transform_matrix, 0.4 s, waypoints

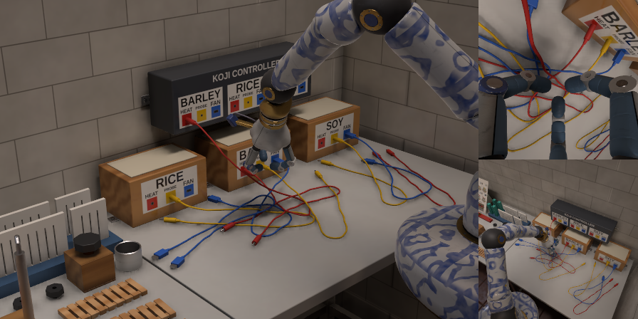R 604 90 908, 39 -21 -90, -2 -98 22, 20, tips 0 -18 133, 16 9 132, -16 9 132. Base. Camera -500 1107 1548, 70 -60 -38, -65 -76 -1
matrix: 0.922 -0.023 0.387 0.604 0.063 -0.976 -0.208 0.090 0.382 0.216 -0.898 0.908; gripper: 0.020; thumb: 0.000 -0.018 0.133; index: 0.016 0.009 0.132; middle: -0.016 0.009 0.132
base: 0.000 0.000 0.000

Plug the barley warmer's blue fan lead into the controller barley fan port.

matrix: 0.790 0.306 0.531 0.581 0.402 -0.913 -0.072 0.144 0.462 0.270 -0.845 0.880
